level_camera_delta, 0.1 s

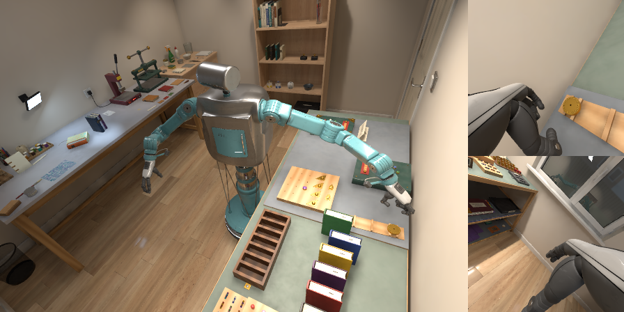R -577 886 920, 0 100 0, -37 0 -93, 96, tips 15 -12 123, 21 106 124, 4 106 125. L 546 928 640, 2 100 -1, -66 3 75, 28, tips 16 -17 107, 16 -76 108, 6 -43 74. Base. Camera 1014, -10 63 77, 99 15 0

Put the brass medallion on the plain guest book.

R500500501500500500500 L497510473499498500501t500500500i501500500m500500500 B500500500
